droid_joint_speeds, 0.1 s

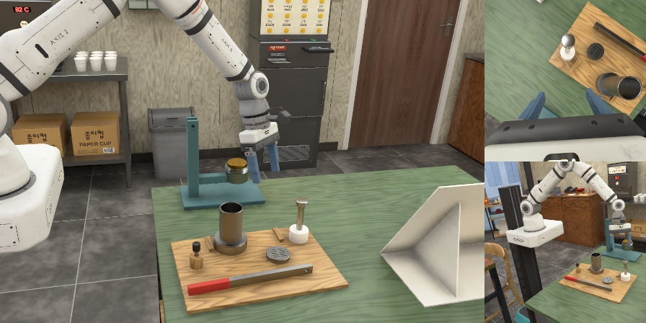R joints -14 47 92 -24 37 -99, 671 96 956, 17 -21 -96, -74 -67 2, 80. Torso joints 613. Base. Camera 355 -923 1465, 22 88 -41, 97 -23 3

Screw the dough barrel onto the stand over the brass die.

[0.38, -0.30, 0.61, 0.65, -0.28, -0.95, 0.26, 0.000, 0.000, 0.000, 0.00]
